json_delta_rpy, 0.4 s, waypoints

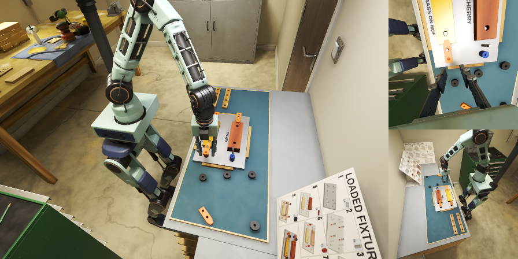R 412 -93 101, 0 0 -100, 99 16 0, 40. Base. Camera 549 -608 786, -23 66 -72, 96 25 -8

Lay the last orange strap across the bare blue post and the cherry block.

{"arm": {"position": {"x": 30.4, "y": -151.8, "z": -0.9}, "rotation": {"roll": 0.0, "pitch": 0.0, "yaw": 24.3}}, "base": {"forward": -0.1, "left": 0.2, "turn_left": 0.0}}
